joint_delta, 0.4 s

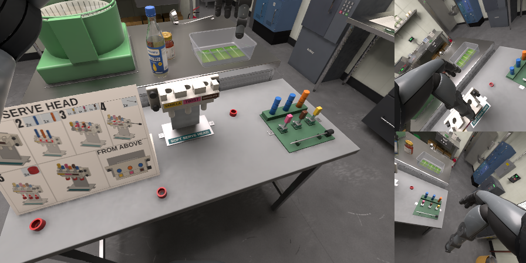R joints -45 98 93 97 103 -99 12, 386 -514 490, 1 1 -100, 100 -4 1, 96, tips 17 -13 122, 29 106 123, 6 107 125, -13 41 67. L joints 110 33 -63 68 -105 93 -123, 576 -86 403, 0 0 -100, -100 0 0, 96, tips 17 13 122, 29 -106 123, 6 -107 125, -18 -107 121. Torso joints 601. Base. Head 0 50. Camera 127 0 552, 65 0 -76, 0 -100 0

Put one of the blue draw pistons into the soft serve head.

R623452346494451528496500t500500500r500500500 L500499500499500500499500 B500500500
